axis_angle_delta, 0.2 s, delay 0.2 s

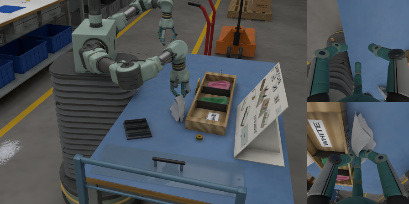R 469 -262 113, 14 14 -98, -73 69 -1, 0, tips 0 -7 146, 10 5 146, -5 1 147. L 378 318 170, 0 0 -100, 97 24 0, 55, tips 0 36 146, 31 -17 147, -31 -17 146. Base. Camera 405 -1612 831, -4 87 -49, 100 6 1

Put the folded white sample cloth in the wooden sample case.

right position: 7.7 -1.9 -1.8; rotation: -0.17 -0.99 -0.01 2.7; gripper: 0.6; thumb: 0.0 1.3 -0.8; index: -1.8 -1.0 -1.2; middle: 2.1 -1.1 -1.5
left position: 0.0 0.0 0.0; rotation: -0.97 -0.15 -0.17 0.1; gripper: 5.5; thumb: 0.0 0.0 0.0; index: 0.1 -0.1 -0.1; middle: 0.0 0.0 0.0
base: 0.0 0.0 0.0
